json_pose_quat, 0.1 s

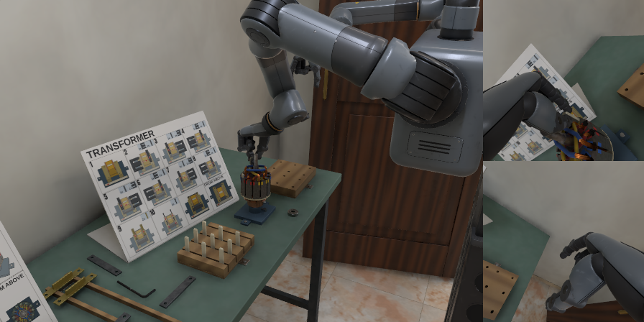R 499 -389 316, 0 0 -100, 99 -15 0, 50, tips 16 1 124, 28 91 126, 6 44 75, -13 40 66. L 527 -41 167, 16 5 -99, -96 23 -14, 0, tips 16 -36 123, 24 -53 125, 6 -45 64, -14 -43 56. Base. Camera 16 1016 704, 41 -81 -42, -89 -46 0
{"right": {"position": [0.499, -0.389, 0.316], "rotation": [0.001, -0.759, -0.651, 0.000], "gripper": 0.050, "thumb": [0.016, 0.001, 0.124], "index": [0.028, 0.091, 0.126], "middle": [0.006, 0.044, 0.075], "ring": [-0.013, 0.040, 0.066]}, "left": {"position": [0.527, -0.041, 0.167], "rotation": [0.076, -0.619, 0.781, -0.031], "gripper": 0.000, "thumb": [0.016, -0.036, 0.123], "index": [0.024, -0.053, 0.125], "middle": [0.006, -0.045, 0.064], "ring": [-0.014, -0.043, 0.056]}, "base": [0.000, 0.000, 0.000]}

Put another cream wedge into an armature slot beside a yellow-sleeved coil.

{"right": {"position": [0.499, -0.389, 0.317]}, "left": {"position": [0.527, -0.040, 0.185], "rotation": [0.077, -0.623, 0.778, -0.030], "thumb": [0.016, -0.034, 0.123], "index": [0.024, -0.056, 0.125], "ring": [-0.013, -0.043, 0.057]}}
